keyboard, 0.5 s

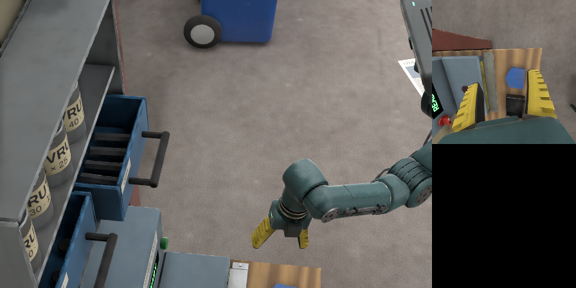R 134 1289 999, -16 98 8, 98 15 11, 82. Base. Camera 2293, 0 70 71, 100 0 0

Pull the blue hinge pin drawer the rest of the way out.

> a79 r71 s42 k2 e2 j10 x13
